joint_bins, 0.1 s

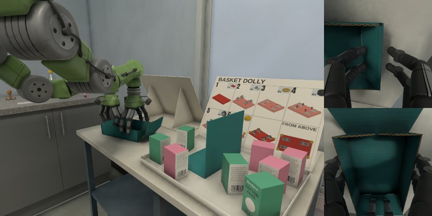R joints -34 23 23 51 139 120 -24, 513 97 46, 0 0 -100, -95 -30 -1, 126, tips 18 -74 146, 18 73 146, -18 73 146, -18 -74 146. L joints 6 -10 40 76 130 134 52, 467 237 39, 0 0 -100, -30 95 0, 37, tips 19 25 147, 18 -28 147, -18 -29 146, -18 24 147. Torso joints 750. Base. Camera 51 -587 320, 66 72 -23, 73 -68 -1

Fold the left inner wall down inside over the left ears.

128 128 128 128 128 128 128 255 128 127 128 128 129 128 128 129 128 128 128 128 128 129 127 128 129 127 129 67 128 126 128 128 128 129 128 128 127 128 126 128 128 128 128 128
